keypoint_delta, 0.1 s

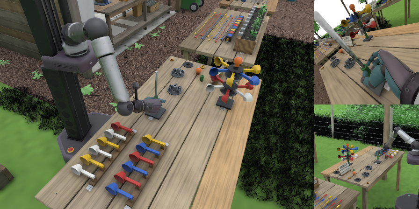R 10 729 866, 12 47 87, 99 4 -16, 9, tips 18 29 107, 18 62 108, 6 45 63, -10 43 56, -22 42 51. Base. Camera 827, 1 66 75, 100 -2 0

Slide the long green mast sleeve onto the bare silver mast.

R500523503508509494490508497t499503498i501495498m500500500r500500500l500500500 B500500500
